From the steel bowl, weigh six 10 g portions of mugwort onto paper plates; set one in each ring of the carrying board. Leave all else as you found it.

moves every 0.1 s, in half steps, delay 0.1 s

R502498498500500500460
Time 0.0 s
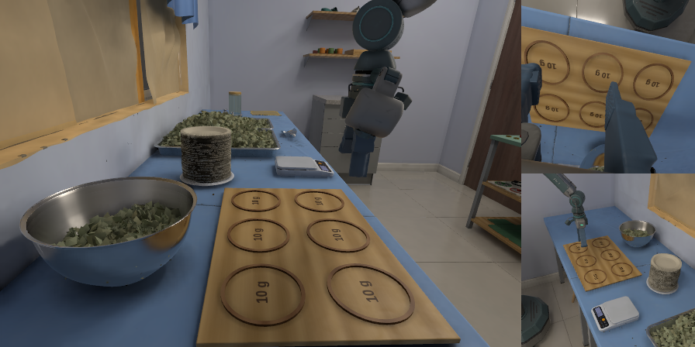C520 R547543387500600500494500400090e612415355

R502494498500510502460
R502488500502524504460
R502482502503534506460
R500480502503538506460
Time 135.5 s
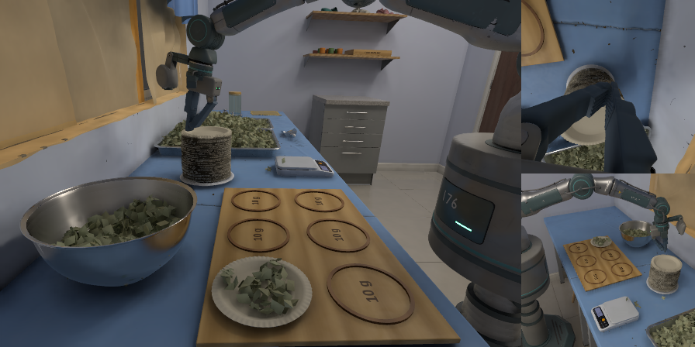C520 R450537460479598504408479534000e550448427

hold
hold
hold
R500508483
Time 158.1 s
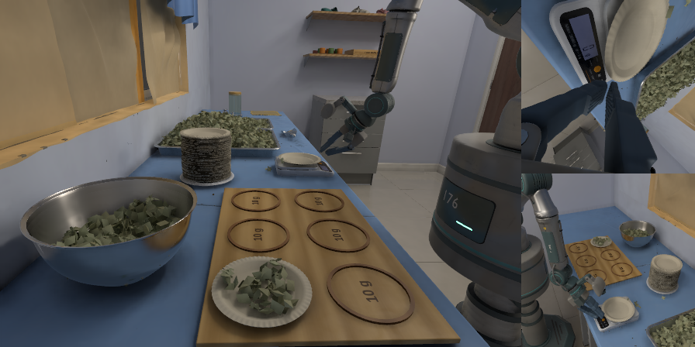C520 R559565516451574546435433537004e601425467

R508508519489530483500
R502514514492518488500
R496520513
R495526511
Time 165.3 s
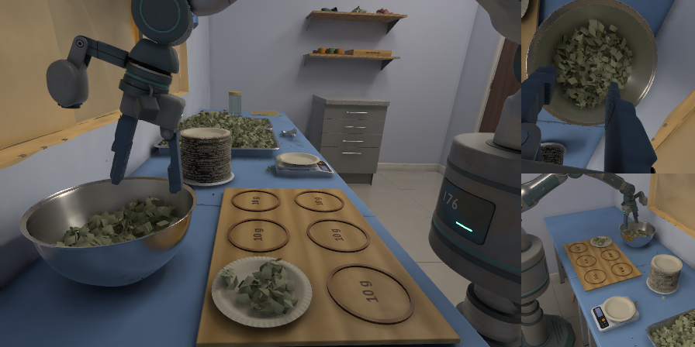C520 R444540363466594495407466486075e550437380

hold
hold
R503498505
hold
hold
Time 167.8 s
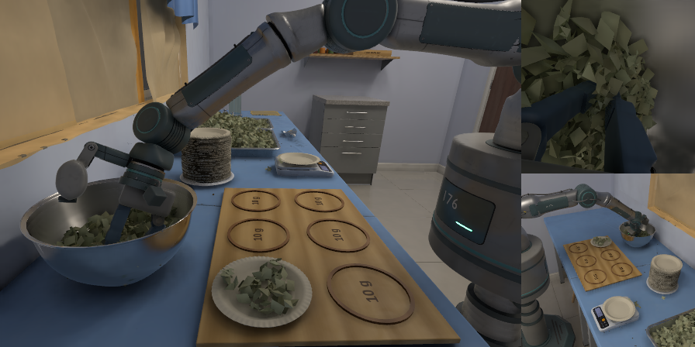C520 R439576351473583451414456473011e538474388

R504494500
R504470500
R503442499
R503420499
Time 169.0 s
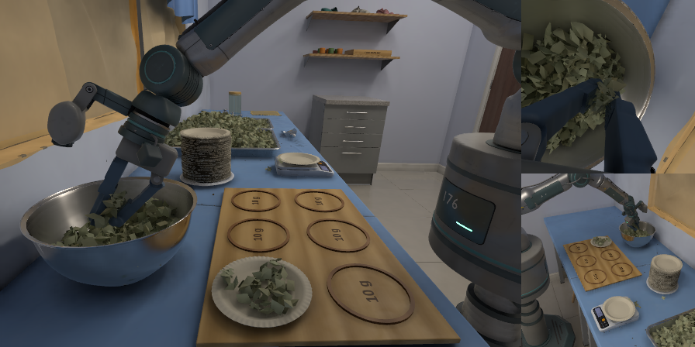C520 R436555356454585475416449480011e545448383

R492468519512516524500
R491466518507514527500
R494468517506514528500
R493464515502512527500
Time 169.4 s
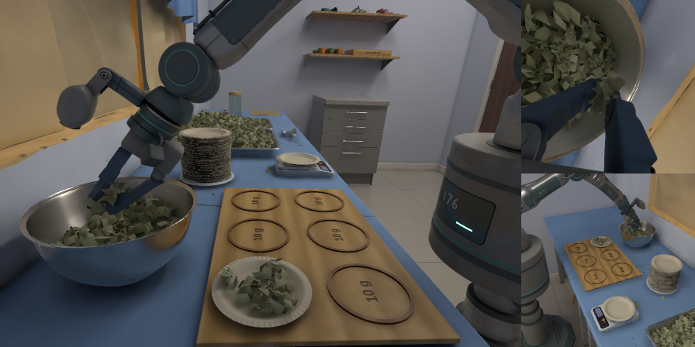C520 R434548359438577486425436484011e548441380

R495466515499508528500
R495466519495506530500
R495470517494504527500
R496476512495502517500
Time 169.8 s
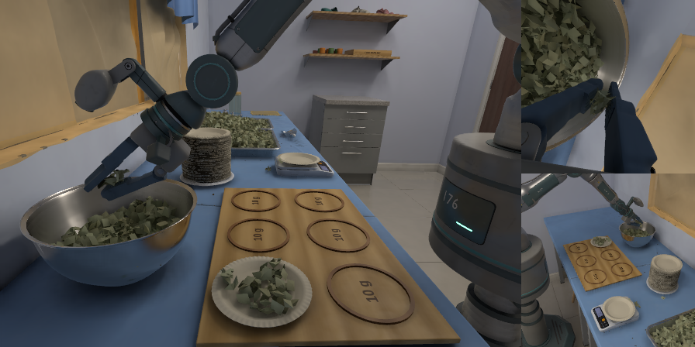C520 R433542361423563489438422490011e551436380

R499488504
hold
hold
hold
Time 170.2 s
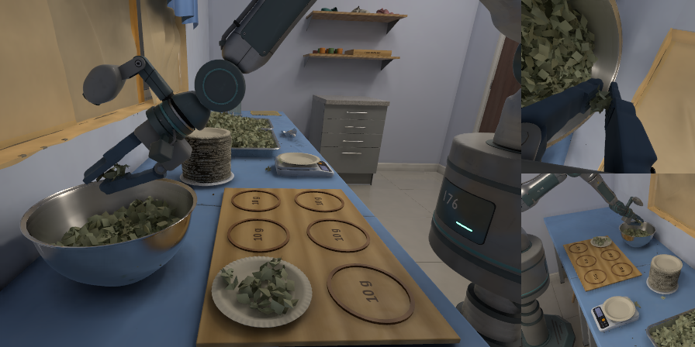C520 R432540362420559488442419491011e551435381

hold
hold
hold
hold
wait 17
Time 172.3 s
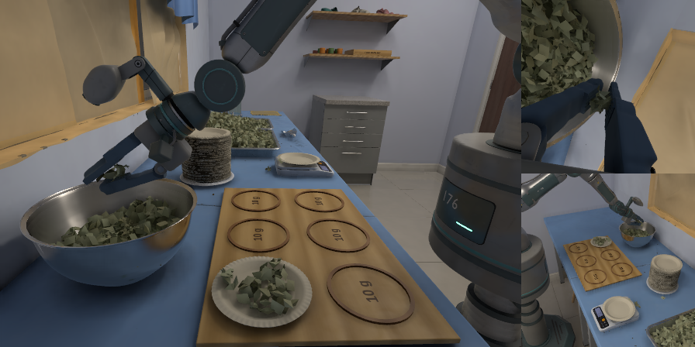C520 R432540362420559488442419491011e551435381

hold
hold
hold
hold
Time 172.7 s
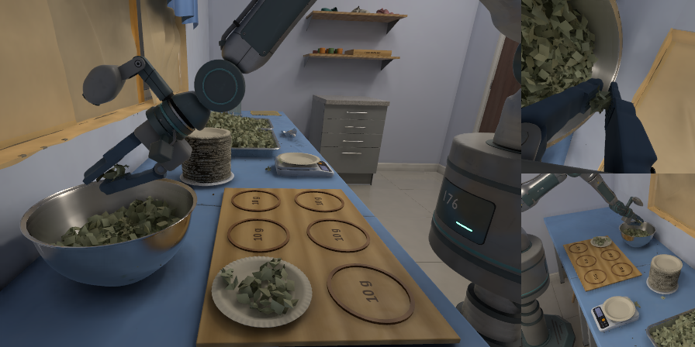C520 R432540362420559488442419491011e551435381

hold
hold
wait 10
R504492515500502500500
R506486531500504500500
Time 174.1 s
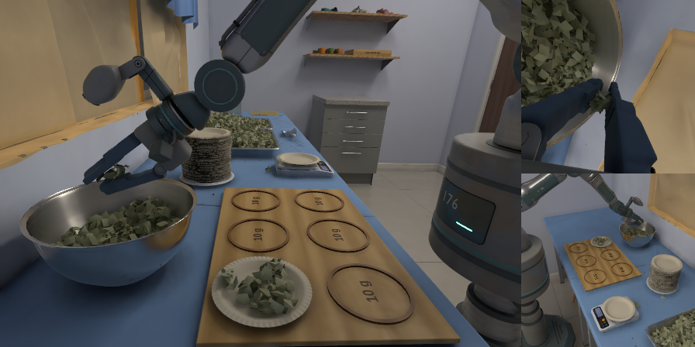C520 R432540362420559488442419491011e551435381

R507478553500508502500
R509472572500510500500
R515466594500514500500
R520460608498514500500
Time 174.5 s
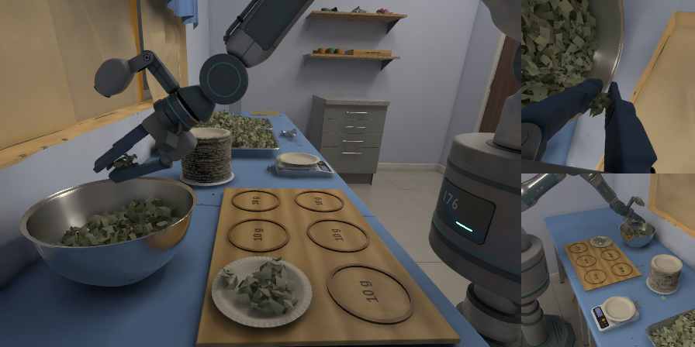C520 R433537371420559492442419494011e553432385

R524458616500516500500
R525458615500516500500
R530460613500518500500
R535462614500518500500
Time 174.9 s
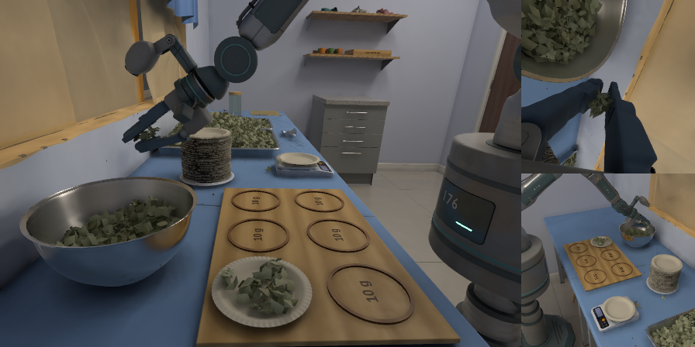C520 R437529393419559500441419500011e557425394

R538468615502518500500
R540476616502518500500
R545486614500518500500
R548492613500518500500
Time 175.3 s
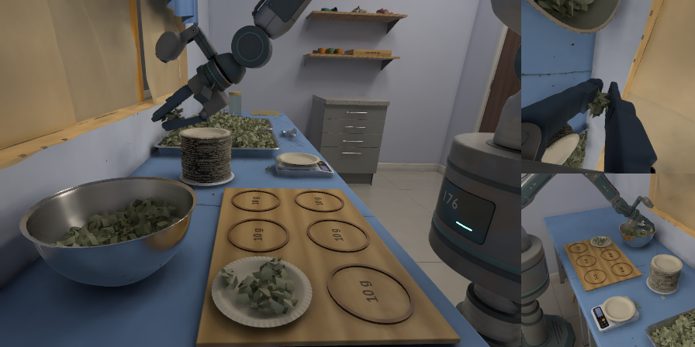C520 R444524416419559509442419507011e563418403

R554494611500518500500
R557496609502518500500
R560496608502518500500
R563496606500520500500
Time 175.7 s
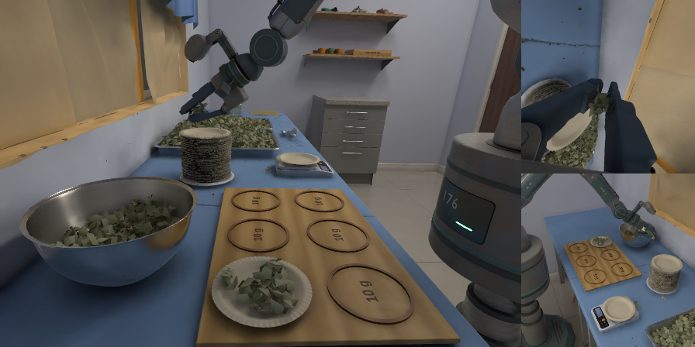C520 R454523439421559519443419514011e568415412

R568498603500520500500
R572498601500520500500
R575496597502520499500
R578498594502520499500
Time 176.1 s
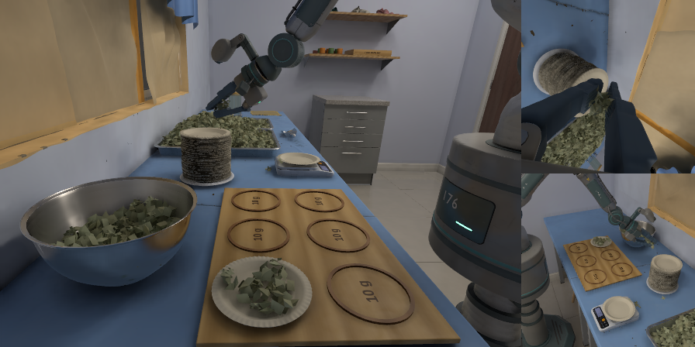C520 R466523460424559528446419521011e573412420

R581498592502520499500
R583498592500520500500
R587506586500520500500
R588518581502520499500
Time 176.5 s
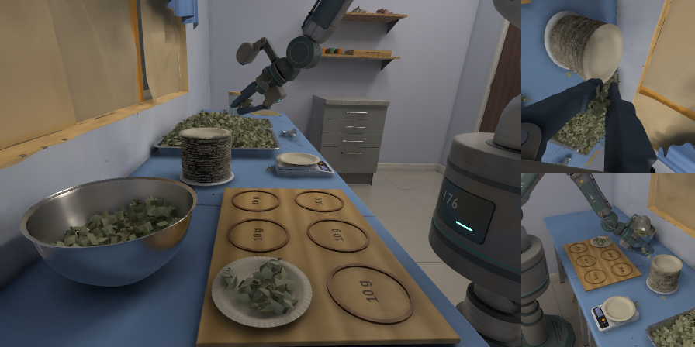C520 R482523479429559538449419528011e579410427

R589536575502518499500
R586550568502518499500
R583564562500518500500
R580570556500518500500
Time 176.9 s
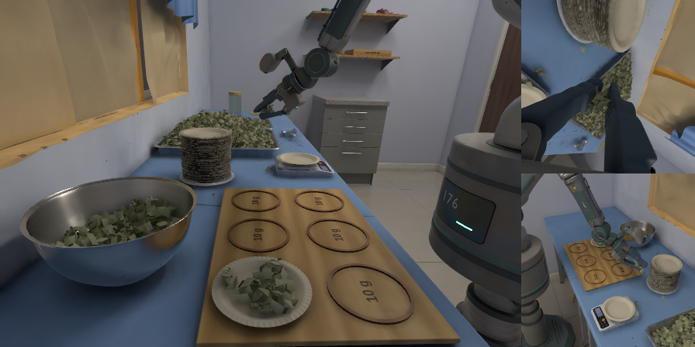C520 R499530495434559547452419534011e583411435

R580574552502516499500
R582574549502516499500
R583574547500516500500
R580576543500516500500
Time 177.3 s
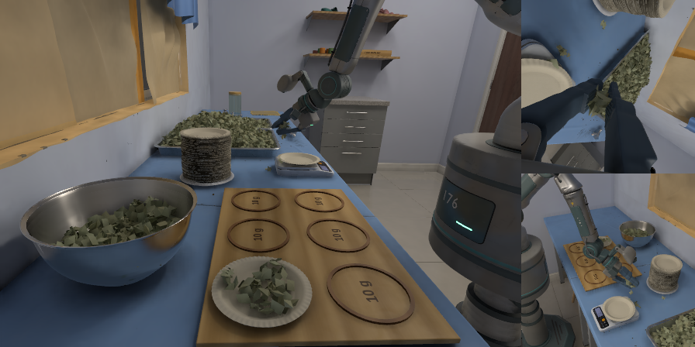C520 R514545506440559554456419539011e582419446

R564574532501514499500
R547570521500510497500
R527546506488506489500
R514520499478502480511
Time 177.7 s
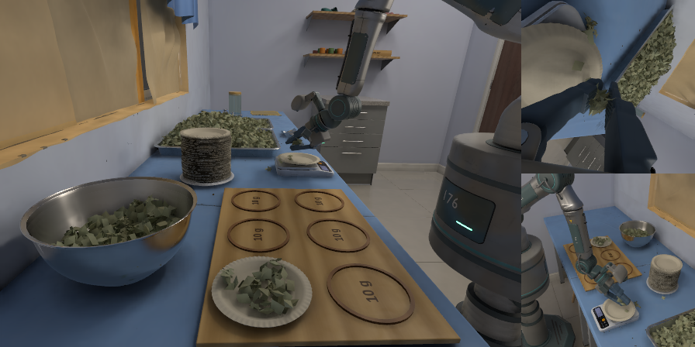C520 R527560513445559559460419543011e581430457

R503494497472500475500
R500486497470500473527
R493484505469500472500
R489484509469500472517
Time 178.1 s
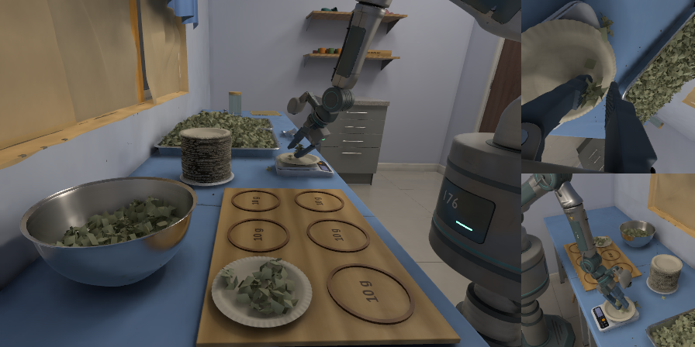C520 R529562514456576548449435556037e583426455

R485492516470500473500
R484498518472500475520
R491500513481500483500
hold
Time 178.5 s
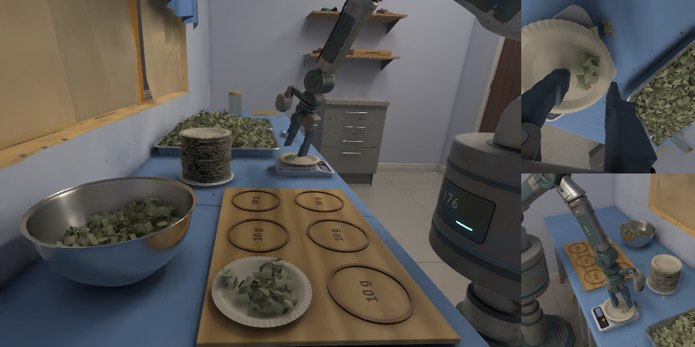C520 R526561517472591531439458567068e583427455

R504496496
hold
hold
hold
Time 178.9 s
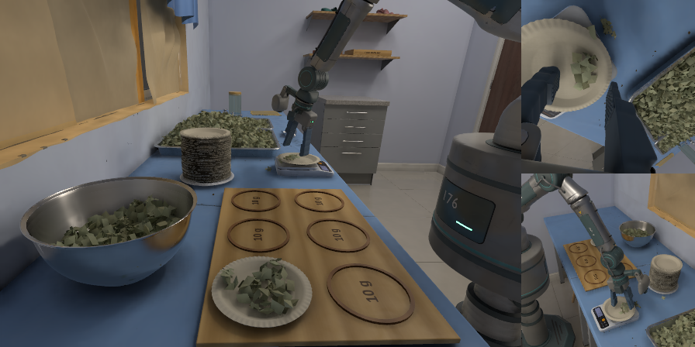C520 R525561517475593527437463568072e583427456

hold
hold
R501496496
hold
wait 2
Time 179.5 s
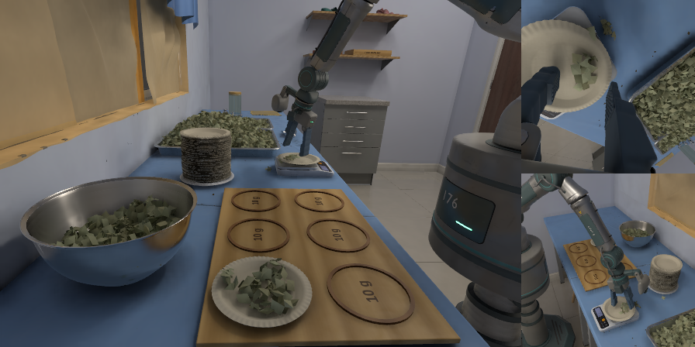C520 R525561517475593527437463568072e583427456

R521488468500498500500
R539478439499496499500
R553476415499496499500
R555484415497496497500
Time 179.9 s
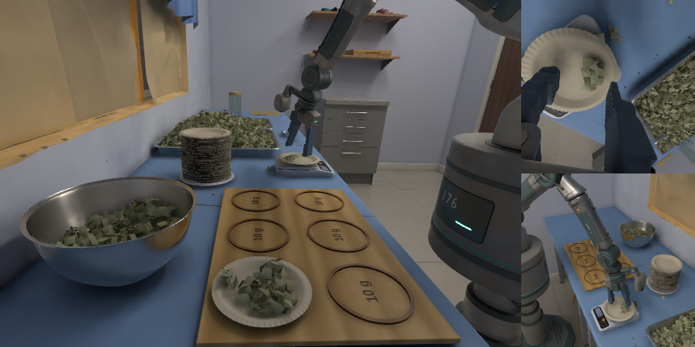C520 R528560512475593527436463568072e584423453

R555492415
R553492421497496497500
R536494446497498497500
R515496476
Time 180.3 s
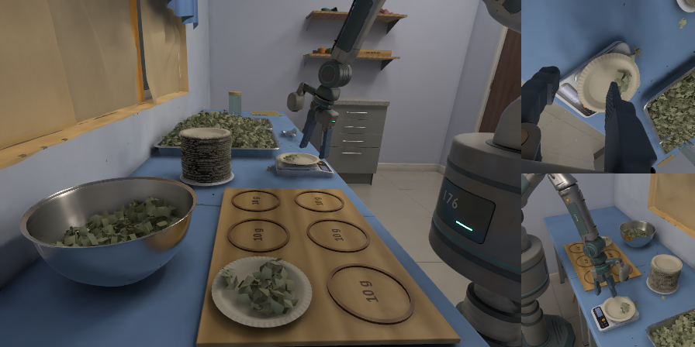C520 R539557495475593525434464566072e588414446

hold
hold
hold
R460490481500490500500
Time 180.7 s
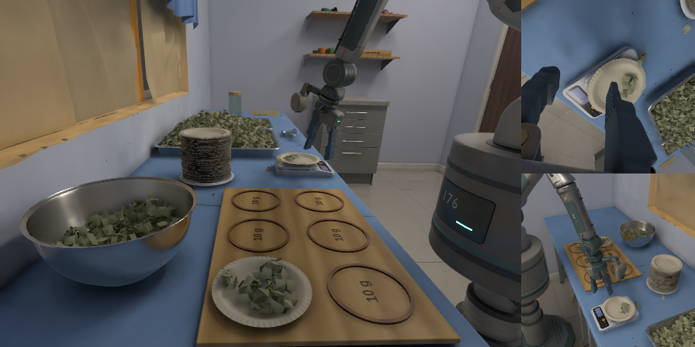C520 R541557493476594524434466567072e589413445

R418484461500482500500
R390482445500478500500
R394484442500478500500
R397484437500478500500
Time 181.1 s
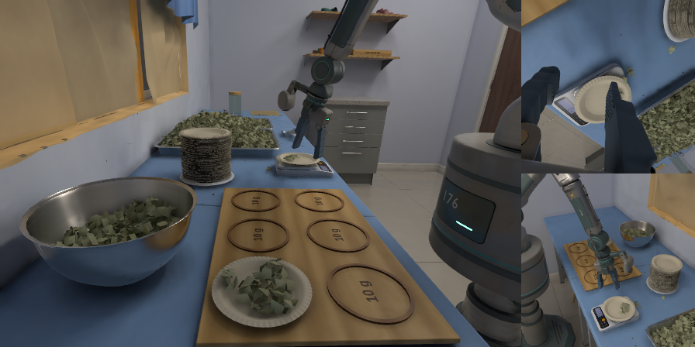C520 R528555486474594522428466560072e583414441

R400484433500478503500
R401482428500480503500
R405482426499480503500
R408482420498480501500
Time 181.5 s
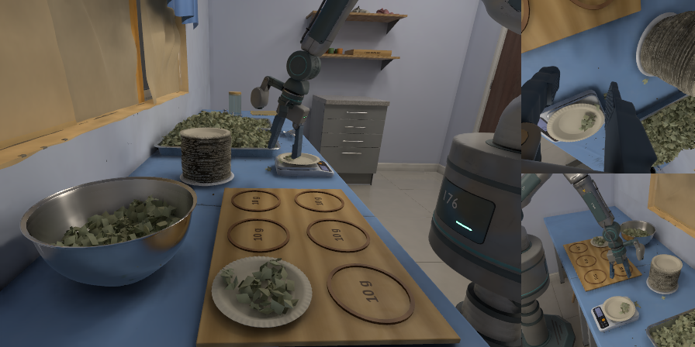C520 R507553474471594518420466549072e575416433

R413486416498478501500
R416484413501478502500
R418484413501480502503
R423484409499480503503
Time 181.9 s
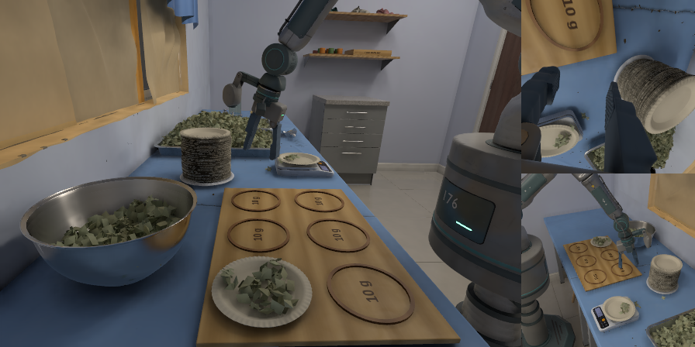C520 R489550458469594514413466537072e568419424

R427486406498482501503
R429484402498480501500
R432484400500480500500
R437486397501480502500
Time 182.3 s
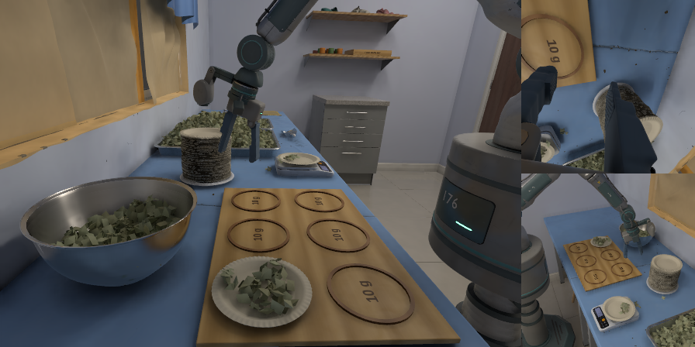C520 R474547439468594509409466525075e562422415

R441484395499482502500
R445484393498482502500
R448486392498482500500
R451486390500482502500
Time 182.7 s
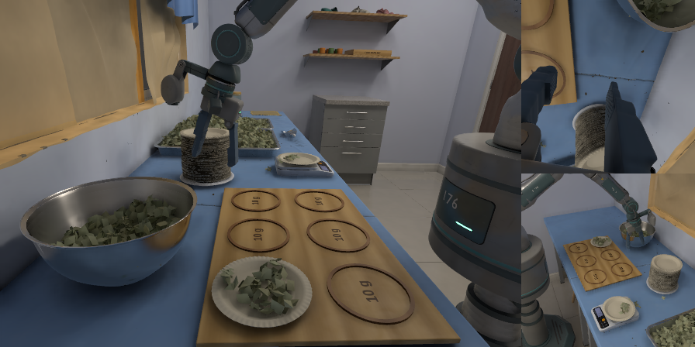C520 R461545418467594505407466513075e558425405

R455484388500482502500
R460484387500482502500
R462486386498482500500
R467488385498482500500
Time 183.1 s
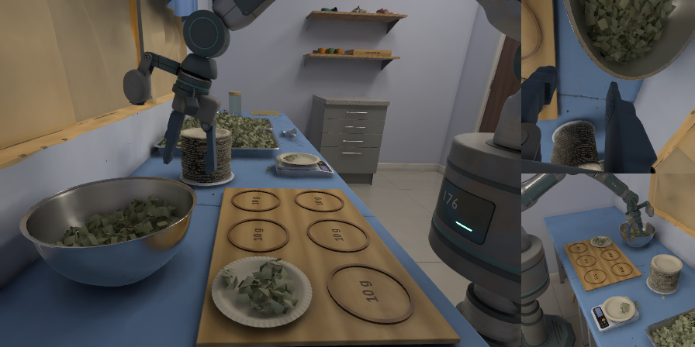C520 R452543396466594501406466501075e554429395

R471488384498482500500
R476488383500482502500
R479490390500484502500
R489492429498490502500
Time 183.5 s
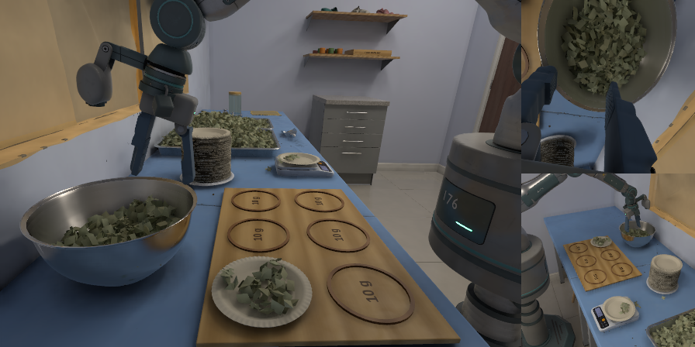C520 R446541373467594497406466490075e551435385

R496496471
hold
hold
hold
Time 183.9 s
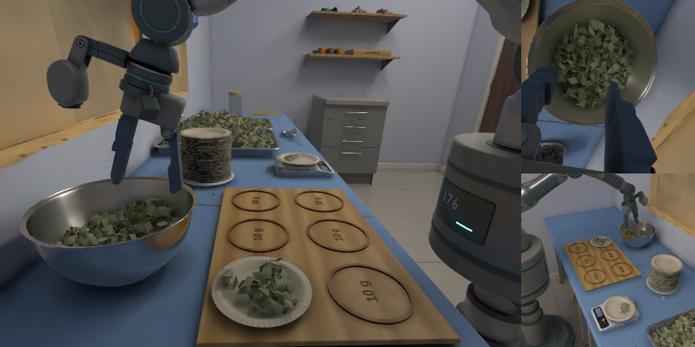C520 R444540363466594495407466486075e550437380

hold
R504496503
R503496505
hold
hold
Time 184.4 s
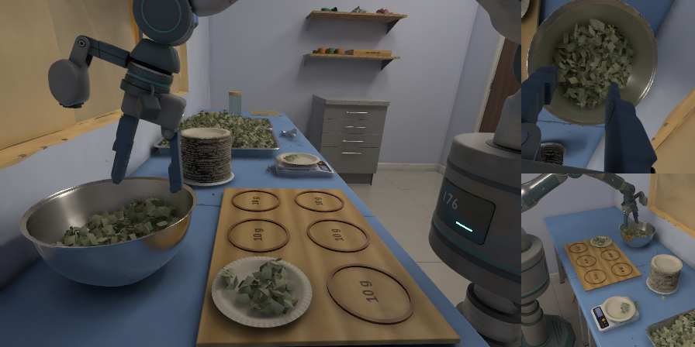C520 R444540364466594495407466486075e550437381

hold
R467526491499500506500
R432556480498500514500
R413582473497500518500
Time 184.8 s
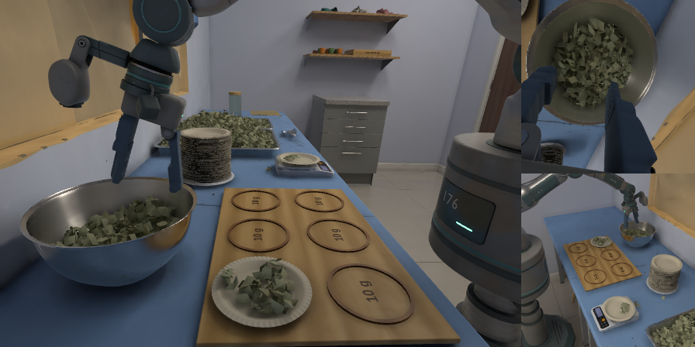C520 R442541363465593494408464486075e549439381

R419578474497500518500
R442578482498500514500
R463580489499500510500
R484580496
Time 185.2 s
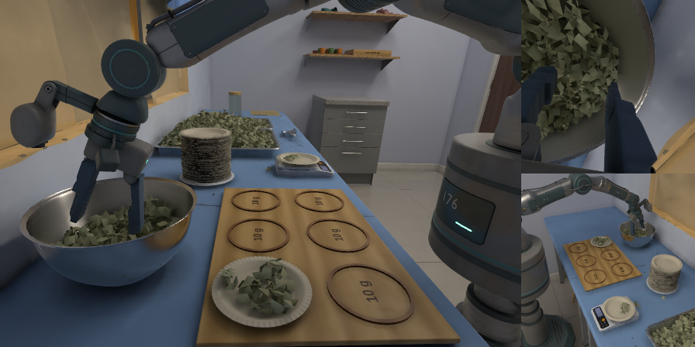C520 R426557358456590493411456487075e541462378

R496572499499500504480
R508548501
R514524502499500504460
R518512503
